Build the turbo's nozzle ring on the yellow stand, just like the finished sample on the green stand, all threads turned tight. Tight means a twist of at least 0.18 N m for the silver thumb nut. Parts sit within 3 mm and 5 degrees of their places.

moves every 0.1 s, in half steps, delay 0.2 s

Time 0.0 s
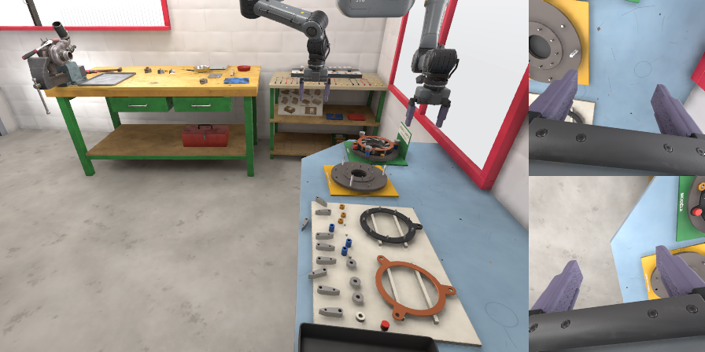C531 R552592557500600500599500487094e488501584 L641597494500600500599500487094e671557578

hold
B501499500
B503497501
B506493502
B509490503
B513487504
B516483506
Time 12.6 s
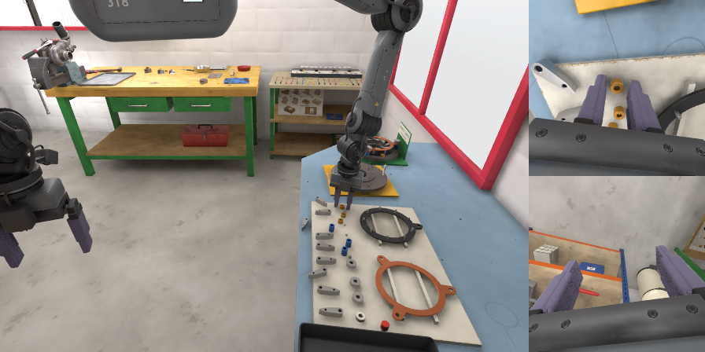C531 R409592339500600500595500530094e340501337 L564649446500600500592500462029e583507460

hold
hold
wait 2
L500494500
L500482502
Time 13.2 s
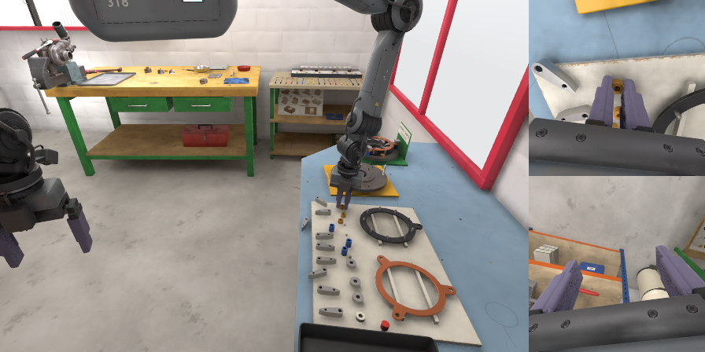C531 R409592339500600500595500530094e340501337 L564649446500600500592500462014e583507460

L505462503
L508444509
L521432527500498500500
L534434549
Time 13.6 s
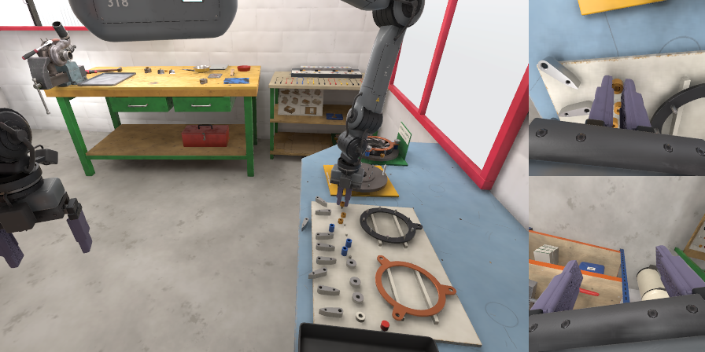C531 R409592339500600500595500530094e340501337 L564645446500600500592500462014e584503461

L553452575500498500500
L568472592500496500500
L576488605500496500500
L578496609500496500500
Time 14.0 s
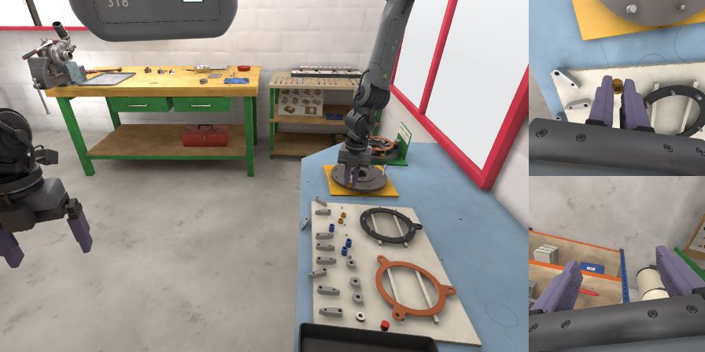C531 R409592339500600500595500530094e340501337 L572632456500600500593500463014e586488464

L578500609500496500500
L576500607500496500500
L574500606500496500500
L570500596500496498500
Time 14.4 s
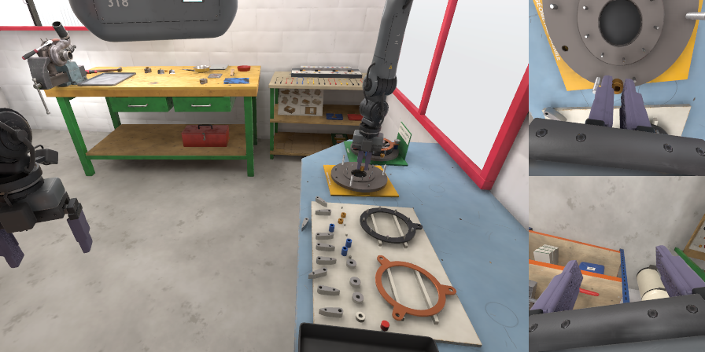C531 R409592339500600500595500530094e340501337 L589630480500600500594500466014e586486466

L557502578
L542508560500498500500
L526520538
L513530520
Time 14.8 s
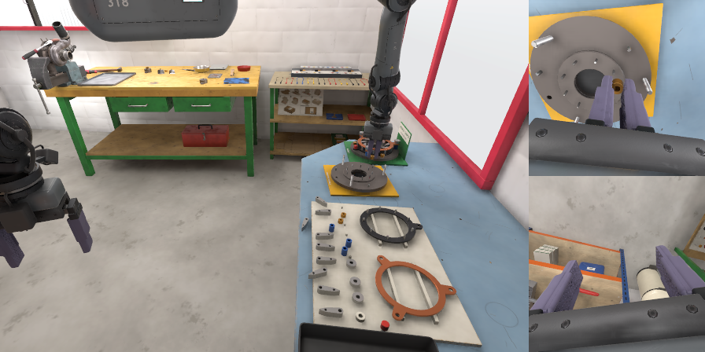C531 R409592339500600500595500530094e340501337 L604630500500600500595500468014e584494469

L505534507
L502530502
L502522500
L500514500
